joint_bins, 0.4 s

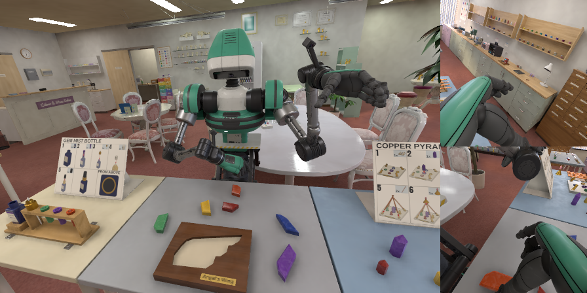R joints 38 17 -44 104 85 -95 -16, 288 50 137, -53 1 -85, -2 100 2, 72, tips 15 -12 123, 15 105 124, 6 44 75, -10 40 66, -22 39 60. L joints 47 27 4 122 4 -92 78, 548 349 488, 87 -24 -44, -36 -90 -23, 96, tips 15 12 123, 21 -106 124, 4 -106 125, -13 -107 122, -28 -104 102. Torso joints 325. Base. Camera 1053 173 579, -90 -23 -38, -22 97 -7

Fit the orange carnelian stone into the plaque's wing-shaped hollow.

123 128 128 130 132 121 133 190 128 128 128 128 128 128 128 128 128 128 128 128 128 128 128 128 128 128 128 128 128 128 255 128 128 128 128 128 128 128 128 128 128 128 128 128 128 128 128 128 128 128
